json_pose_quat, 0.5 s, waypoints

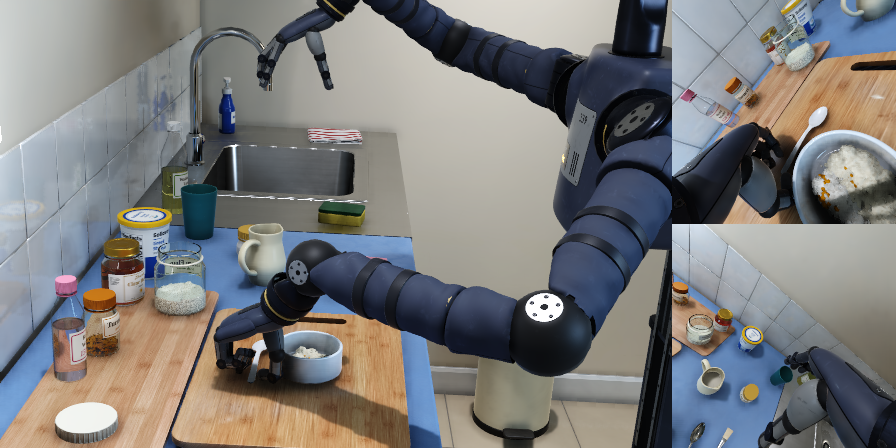R 572 -272 347, 0 0 -100, 100 0 0, 96, tips 15 -12 123, 21 106 124, 4 106 125, -13 107 122, -28 104 102. L 591 237 14, 0 0 -100, -89 45 0, 13, tips 17 -27 106, 17 -67 108, 6 -43 74, -10 -40 66, -22 -39 59. Camera 465 1386 631, 1 -95 -32, -100 -3 4
{"right": {"position": [0.572, -0.272, 0.347], "rotation": [0.001, -0.707, -0.707, 0.000], "gripper": 0.096, "thumb": [0.015, -0.012, 0.123], "index": [0.021, 0.106, 0.124], "middle": [0.004, 0.106, 0.125], "ring": [-0.013, 0.107, 0.122], "little": [-0.028, 0.104, 0.102]}, "left": {"position": [0.591, 0.237, 0.014], "rotation": [0.000, 0.525, -0.851, -0.001], "gripper": 0.013, "thumb": [0.017, -0.027, 0.106], "index": [0.017, -0.067, 0.108], "middle": [0.006, -0.043, 0.074], "ring": [-0.010, -0.040, 0.066], "little": [-0.022, -0.039, 0.059]}}

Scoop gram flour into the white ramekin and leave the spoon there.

{"left": {"position": [0.591, 0.238, 0.003]}}
